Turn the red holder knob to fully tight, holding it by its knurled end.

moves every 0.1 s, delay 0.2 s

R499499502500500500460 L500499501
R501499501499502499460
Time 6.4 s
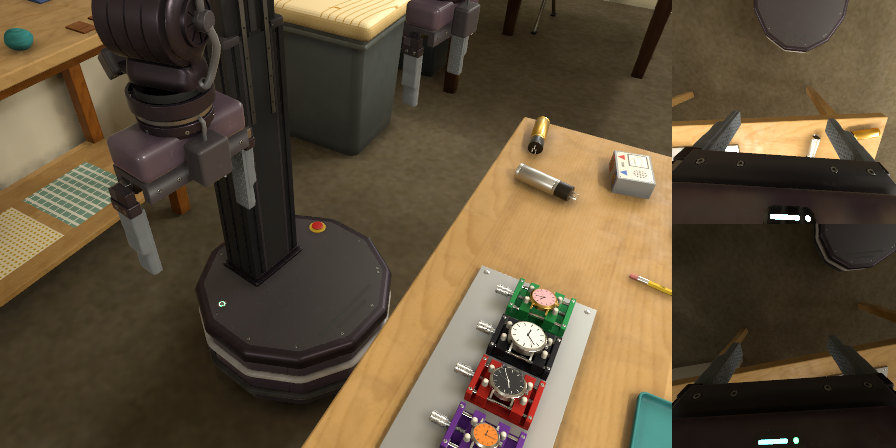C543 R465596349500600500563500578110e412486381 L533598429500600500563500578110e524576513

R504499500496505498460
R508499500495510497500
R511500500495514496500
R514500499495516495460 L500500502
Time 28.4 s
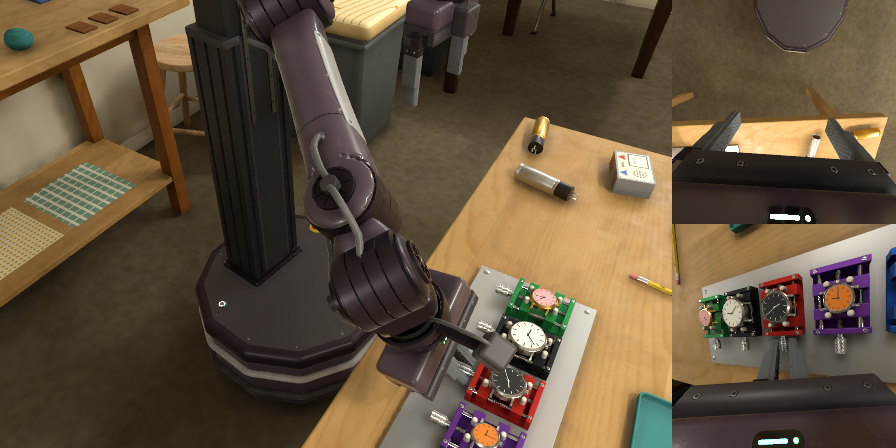C543 R534634335548586520454544423016e484560409 L533598428500600500563500578110e524576513

hold
hold
hold
hold
R500499501496500502500
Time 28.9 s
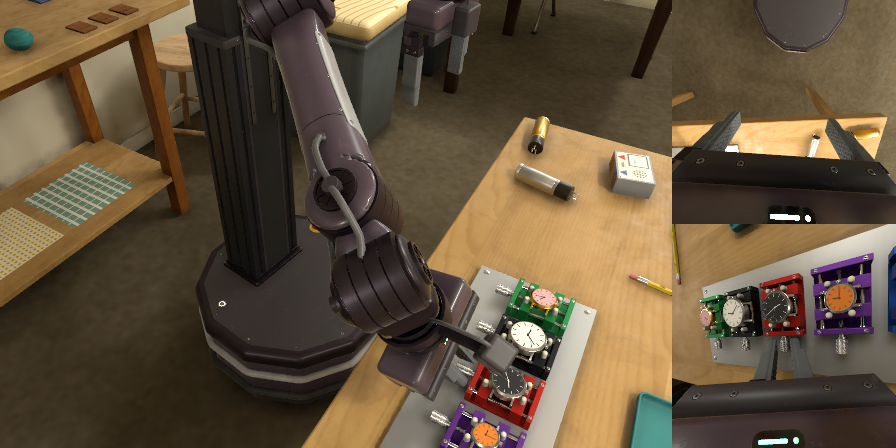C543 R534634335547586520454543423016e484560408 L533598429500600500563500578110e524576513

R500499501492500504500
R499499502488500507500
R499499502485501509500
R500499502484501510500e486516520
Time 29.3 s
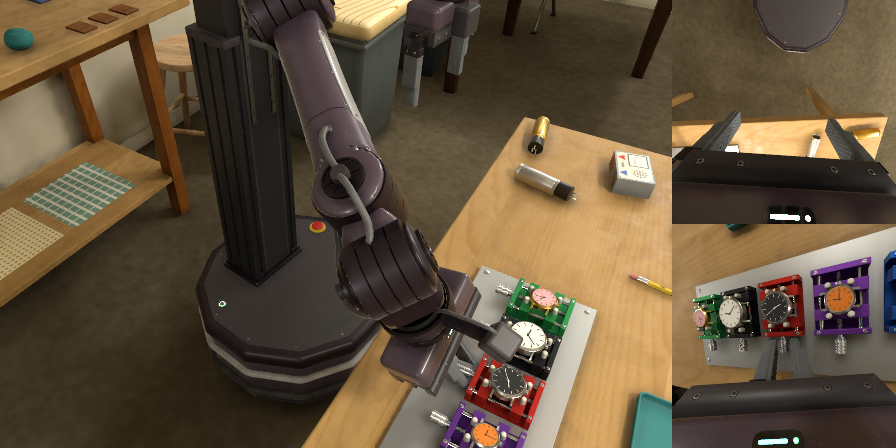C543 R534634335543589512452535420016e484562411 L533598428500600500563500578110e524576513

R500499502483500510500
R499499501483500510500
R500499501484500510500
R501499501484500510500
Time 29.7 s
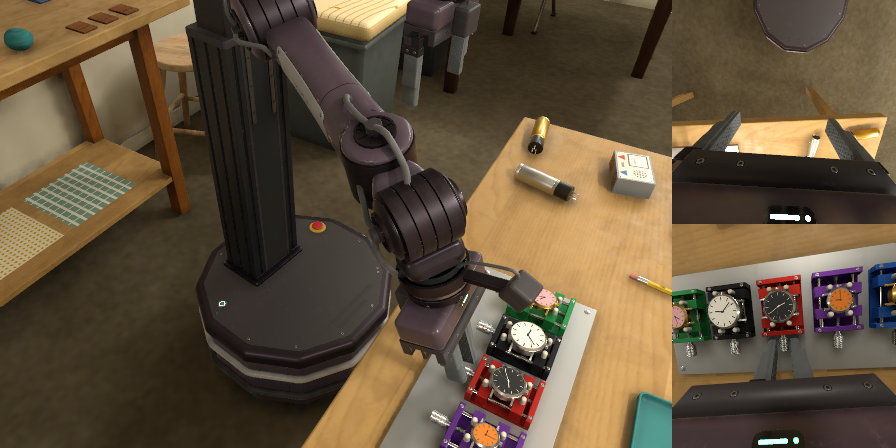C543 R534634335529595489448506415016e479569421 L533598429500600500563500578110e524576513

R500499501484500509500
R500499502483500509500
R500499502484500510483
R499499501487500508500e488499487
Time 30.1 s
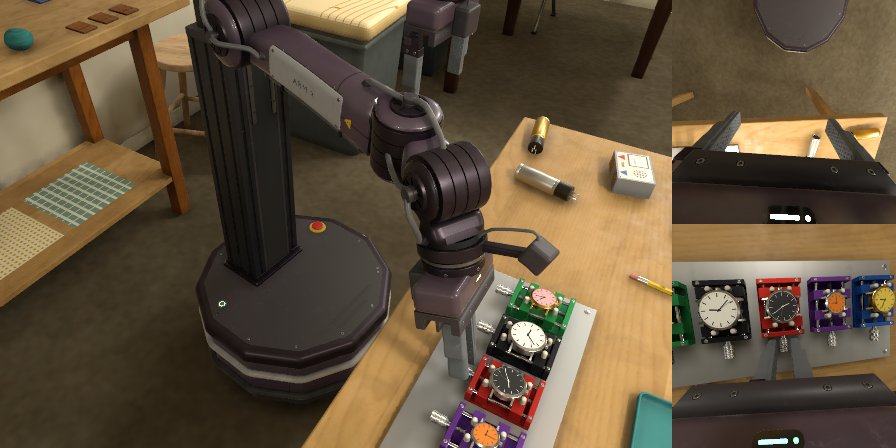C543 R534634335517593468449481416016e469573424 L534598429500600500563500578110e524576513

R500499500491500505500
R500499501499500501500
R500498501506500497500
R500498501511500493500
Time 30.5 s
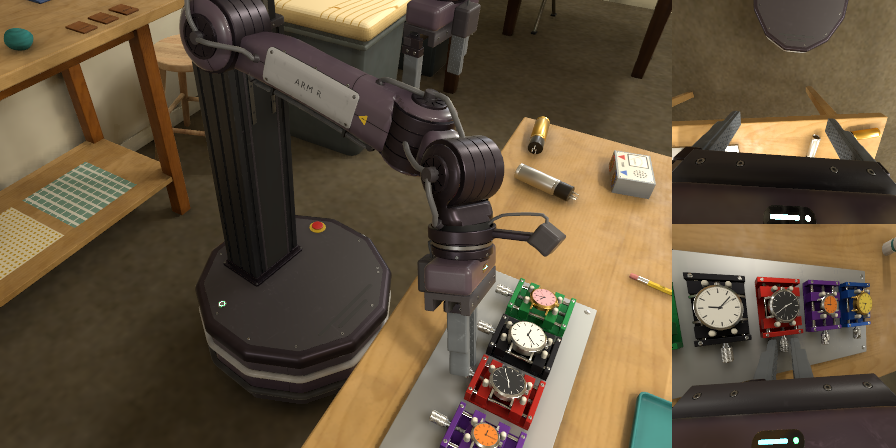C543 R534634335506587450453459422016e463573420 L533598429500600500563500578110e524576513

R500498501514500491500
R500498501516500490500
R500498501516500490500
R499498501516500491500
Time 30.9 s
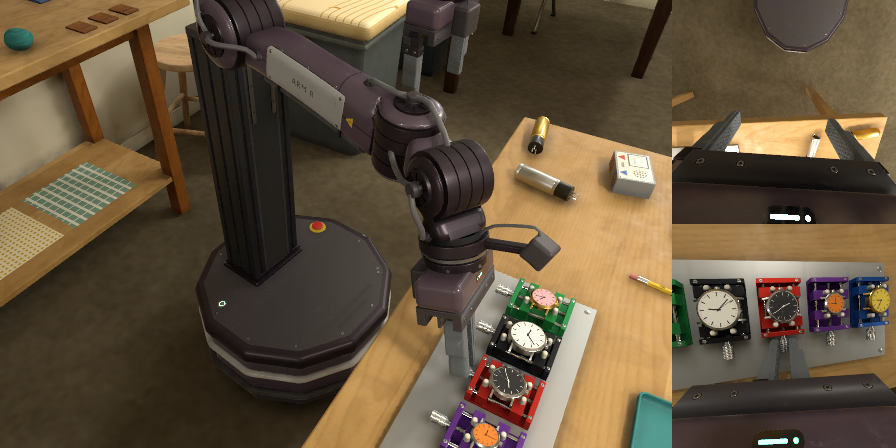C543 R534634335516593468449480416012e468574423 L533598429500600500563500578110e524576513

R499498501516500491500
R499499501515500491500
R499499501515500491500
R499499501516500490500
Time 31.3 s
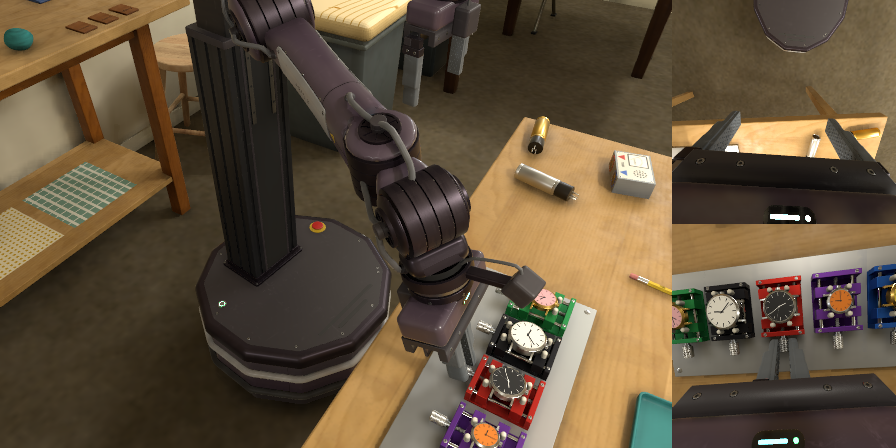C543 R534634335531595492448510415012e478570422 L534598429500600500563500578110e524576513

R499499501516500491510
R499499501512500493505
R499499502508500495500
R500499502501500500500
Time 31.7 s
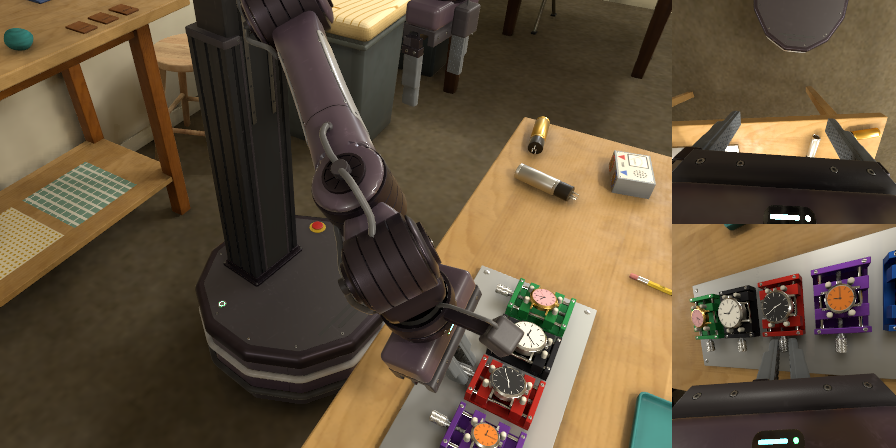C543 R534634335545588515452537421012e484563413 L533598429500600500563500578110e524576513

R499499501493500504500
R499499501488500507500
R500498502485500510500
R500498502483500510500
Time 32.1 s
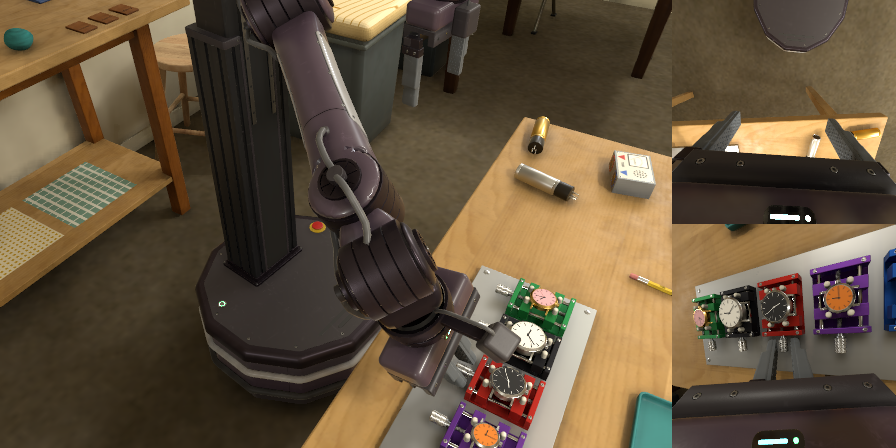C543 R534634335544589512452535420017e484562412 L533598428500600500563500578110e524576513

R500499502483500510500e482515516
R500499501484500510500
R500499501484500510500
R500499501483500509500
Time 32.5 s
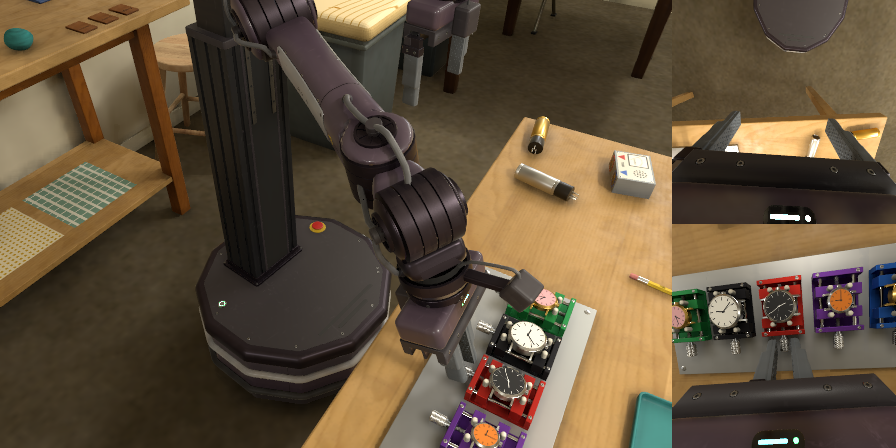C543 R534634335529595489448506415017e479569421 L534598429500600500563500578110e524576513

R500499501483500509500
R501499502484500510500
R500499502484500510483
R499500501487500508500
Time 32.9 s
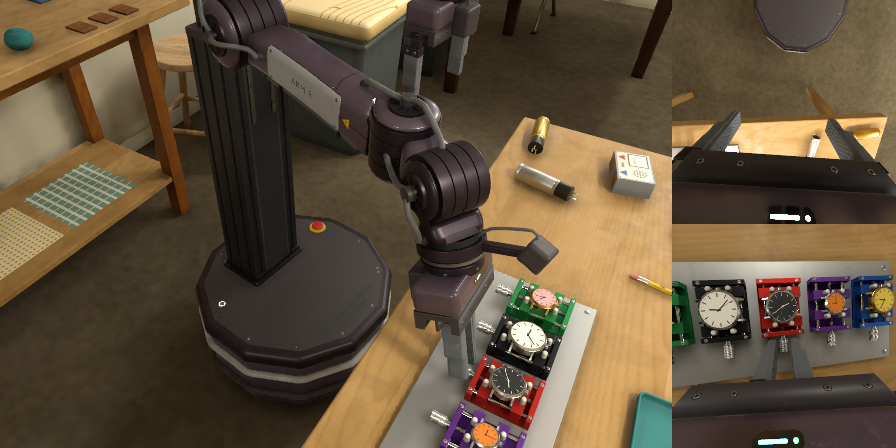C543 R534634335515593465450477417017e469573424 L533598429500600500563500578110e524576513

R499499501491500505500
R500499501498500501500
R500499502506500497500
R500499501512500493500
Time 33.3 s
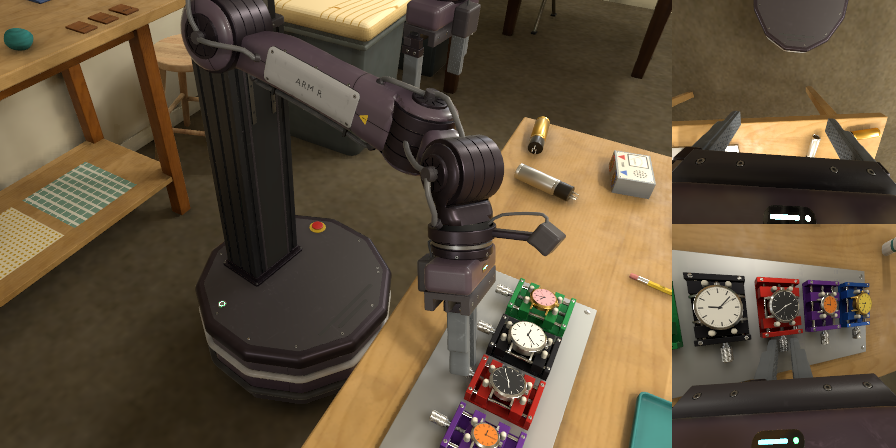C543 R534634335506587450453458422012e464573420 L533598429500600500563500578110e524576513

R500499501515500491500
R500499501516500490500
R500499501516500490500
R500499501516500491500
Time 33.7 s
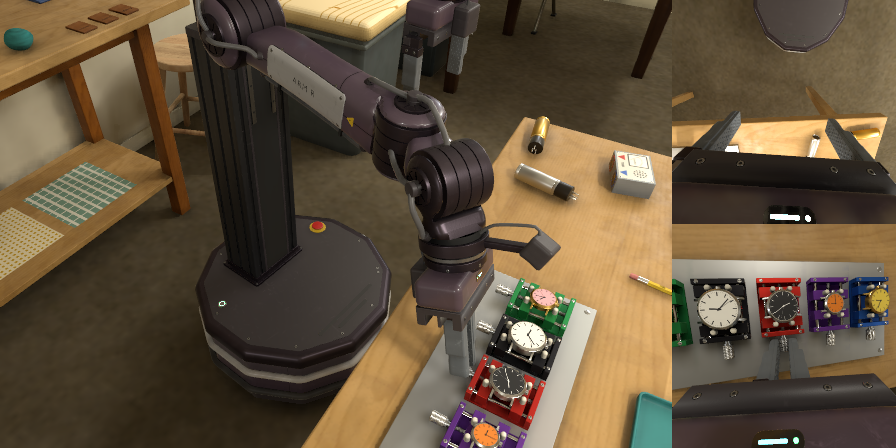C543 R534634335516593468449480416011e468573423 L533598429500600500563500578110e524576513

R499499501516500491500
R499499501516500490500
R499499501515500491500
R499500501515500491500
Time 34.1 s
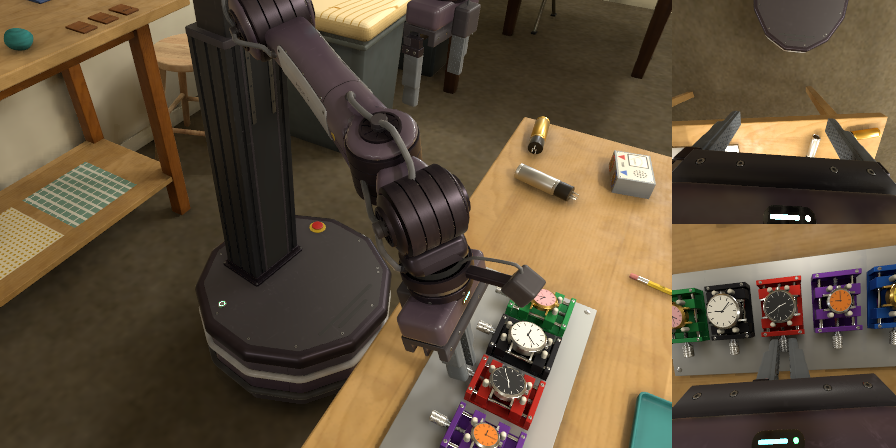C543 R534634335531595492449510415011e478570422 L534598429500600500563500578110e524576513

R500499501515500491510
R500499501513500493505
R500499502509500495500
hold
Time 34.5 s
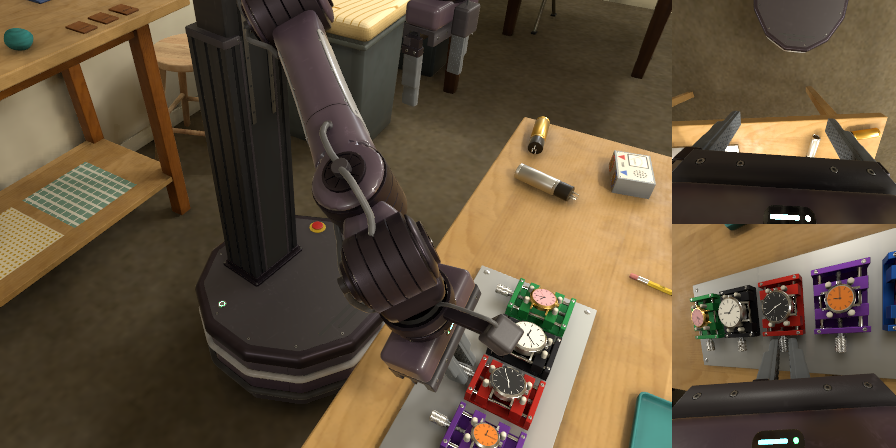C543 R534634335545588515452537420011e484563413 L533598429500600500563500578110e524576513

hold
R500499501500500500500
hold
hold
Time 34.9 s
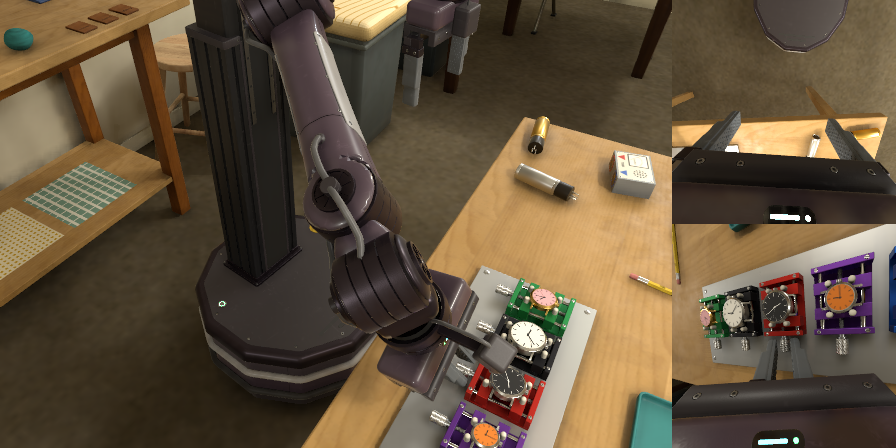C543 R534634335547586520454543423016e484560408 L534598429500600500563500578110e524576513

hold
hold
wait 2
R499499502496501502500
R499499502492501505500
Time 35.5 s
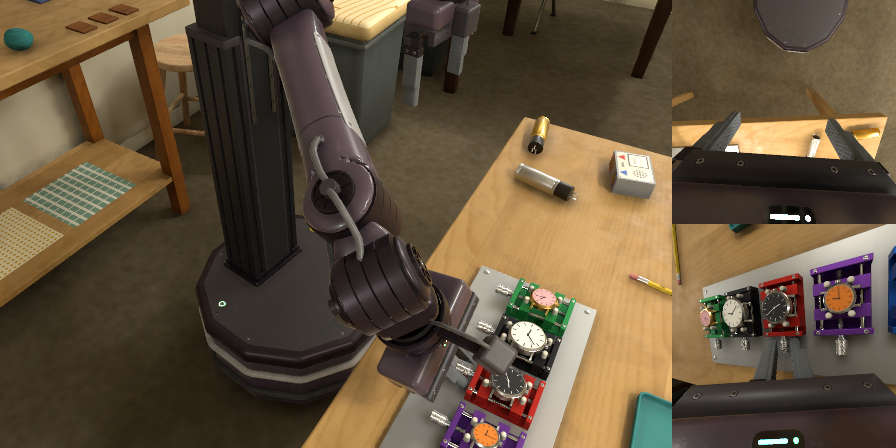C543 R534634335548586520454544423016e484560408 L533598429500600500563500578110e524576513

R500499502488500508500
R500498501485500509500
R500499501484500510500e486516519
R500499502483500510500
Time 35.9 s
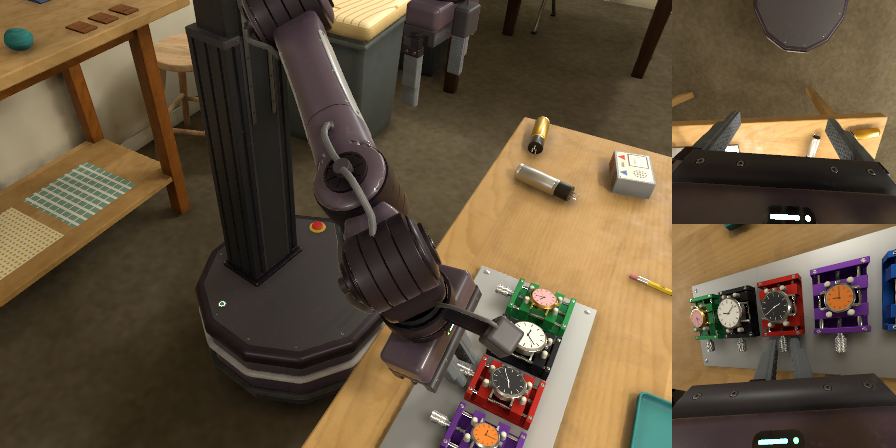C543 R534634335543589512451535420016e484563414 L533598428500600500563500578110e524576513

R499499501483500510500
R500499501484500509500
R500499501484500509500
R500499501483499510500
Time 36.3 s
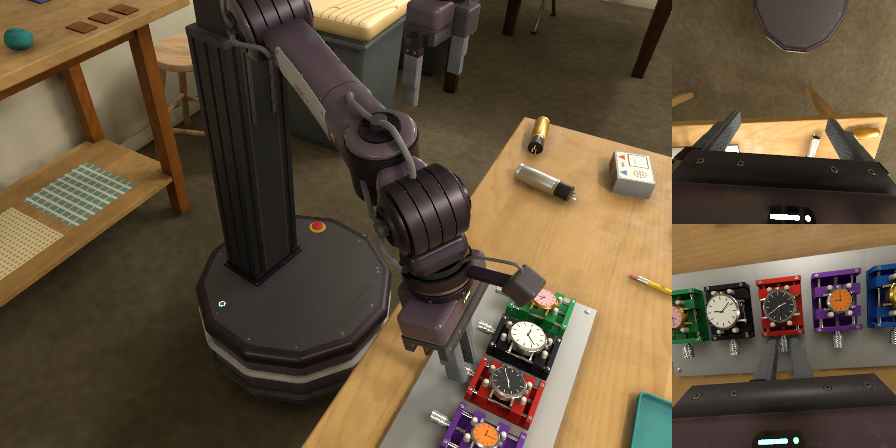C543 R534634335529595489448506415016e476571423 L533598429500600500563500578110e524576513

R500499502483500510500
R500499502484500510484
R500499502487500508500e489498488
R500499501491500505500
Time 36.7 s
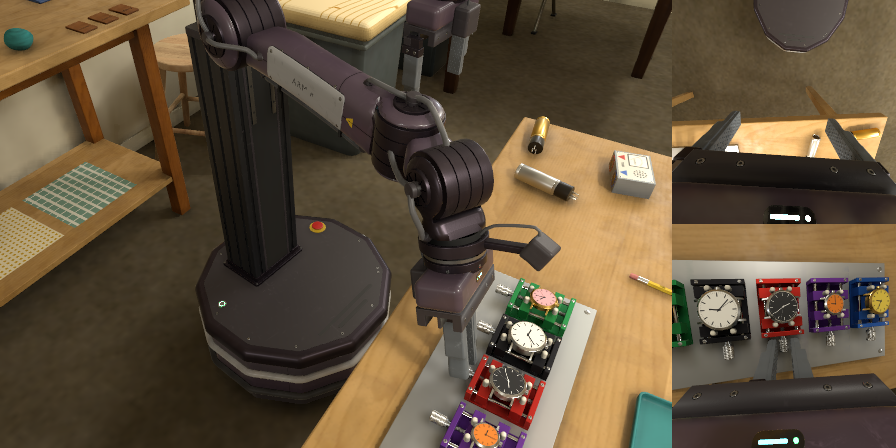C543 R534634335513592462450473418016e467574423 L533598429500600500563500578110e524576513

R499499501499500501500
R500499501506500496500
R500499501512500493500
R500499501515500491500
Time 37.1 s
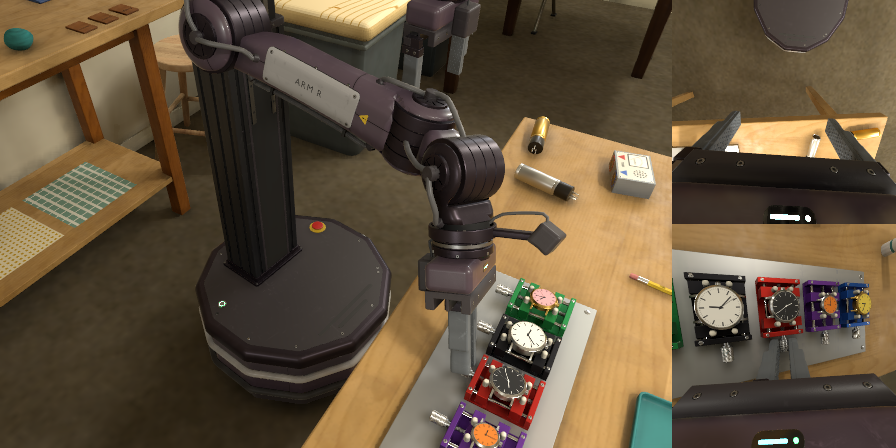C543 R534634335506586450453458422012e463573420 L533598429500600500563500578110e524576513

R500499501516500490500
R500499501516500490500
R499499501516500491500
R499499501516500491500
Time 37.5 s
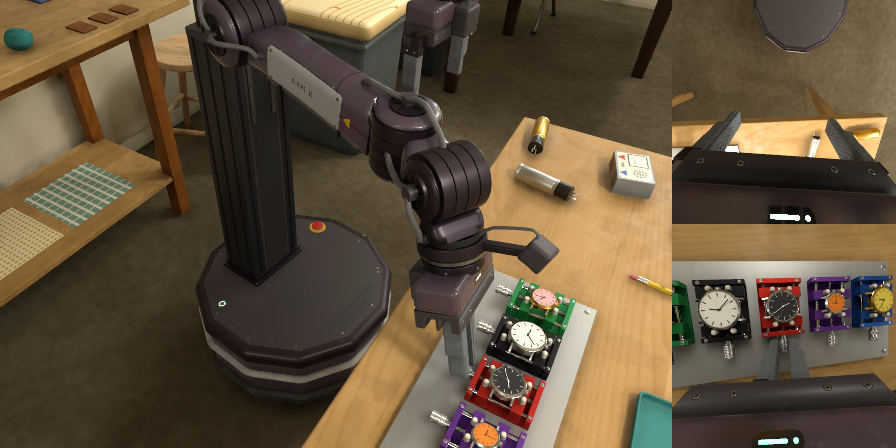C543 R534634335518594471449484416012e470573424 L533598429500600500563500578110e524576513

R499499501516500490500
R499500501516500490500
R499500501516500491500
R499500501515500491510
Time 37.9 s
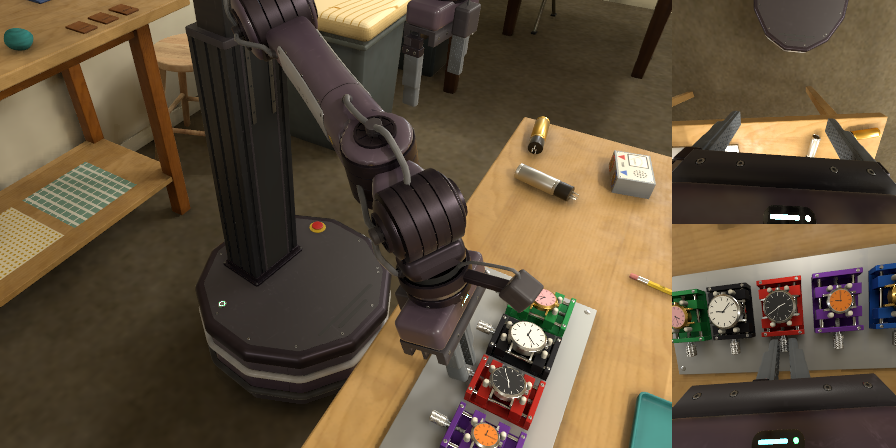C543 R534634335533594495449513415012e480568421 L534598429500600500563500578110e524576513

R500500502512500493505
R500500502508500496500
R500500502501500500500
R499499501494500504500
